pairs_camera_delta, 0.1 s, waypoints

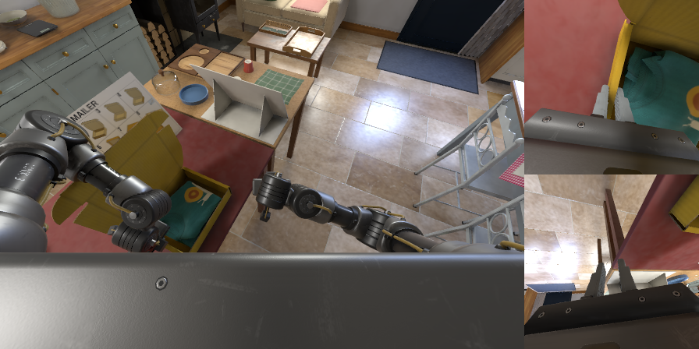R 28 34 682, 0 -3 100, -100 0 0, 23. L -347 227 652, -23 39 89, 43 -79 45, 13. Base. Head 0 60. Camera 738, 0 -50 -87

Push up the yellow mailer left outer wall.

R: position x=+0 y=+0 z=+0 rotation rx=+0.5 ry=+0.1 rz=-0.2 | L: position x=-7 y=+8 z=-4 rotation rx=+0.3 ry=+0.0 rz=+0.4 grip=-3 | base forward=+1 left=+0 turn_left=+0.0 | head pan=+0.1 tilt=+0.0
